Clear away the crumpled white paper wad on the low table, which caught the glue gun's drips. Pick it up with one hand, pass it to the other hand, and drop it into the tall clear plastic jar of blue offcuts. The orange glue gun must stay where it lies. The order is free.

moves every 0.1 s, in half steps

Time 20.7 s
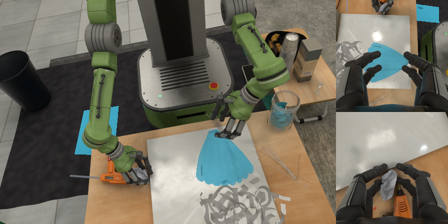C553 R443729352543588479476488404017t518483647i518516647m482517647r482483647e426634430 L513692376447585494488500599050t518533647i518467647m482467647r482533647e535641456

R502476502498498500500
R504462502494490501500r500500499
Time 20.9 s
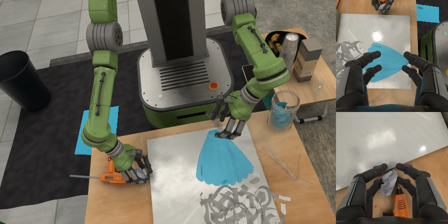C553 R444725352543588478477487403017t518483647i518516647m482517647r482481649e427635432 L513692376447585494488500599050t518533647i518467647m482467647r482533647e535641456

R510456505485464506500r500502498
R513456505474438513500
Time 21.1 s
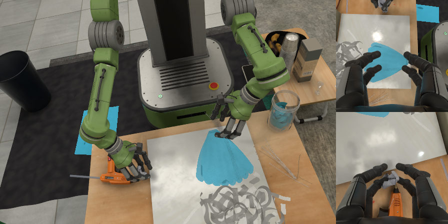C553 R445720352544588479495480402017t518483647i518516647m482517647r482483647e427636435 L513692376447585494488500599050t518533647i518467647m482467647r482533647e535641456

R517456508470426515500
R521458510470422515500
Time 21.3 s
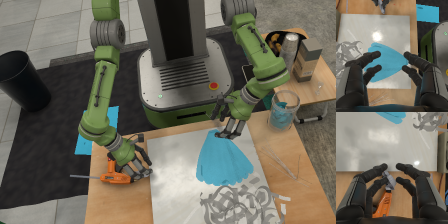C553 R447715354544588482524469408017t518483647i518516647m482517647r482483647e428637437 L513692376447585494488500599050t518533647i518467647m482467647r482533647e535641456

R525460513470420515500
R529464513468422513500
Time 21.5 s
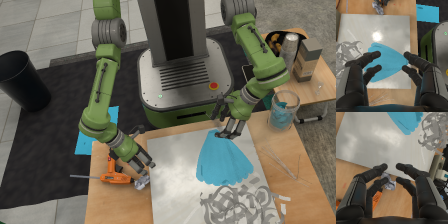C553 R449711355544588484551461423017t518483647i518516647m482517647r482483647e429637438 L513692376447585494488500599050t518533647i518467647m482467647r482533647e535641456

R534470516469422511500
R538472516469422509500
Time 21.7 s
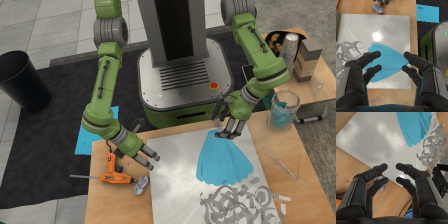C553 R453707357545588487572456447017t518483647i518516647m482517647r482483647e430637440 L513692376447585494488500599050t518533647i518467647m482467647r482533647e535641456

R540478518469422509500
R540480518469422509500
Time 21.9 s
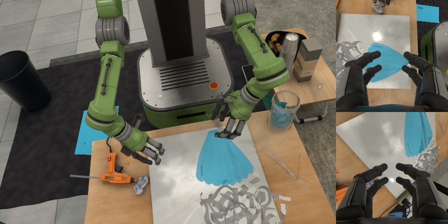C553 R458705359545589489585454476017t518483647i518516647m482517647r482483647e432638441 L513692376447585494488500599050t518533647i518467647m482467647r482533647e535641456

R542484521469422507500
R544488521467422506500
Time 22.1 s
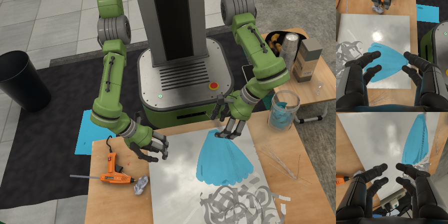C553 R462703361545589492589455507017t518483647i518516647m482517647r482483647e433638442 L513692376447585494488500599050t518533647i518467647m482467647r482533647e535641456

R544492521467422504500
R544492521468422502500
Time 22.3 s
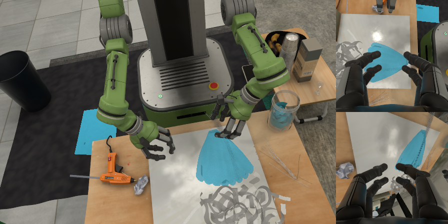C553 R467702363546589494583459538017t518483647i518516647m482517647r482483647e434638443 L513692376447585494488500599050t518533647i518467647m482467647r482533647e535641456

R546494521468422502500
R546498523468422502500
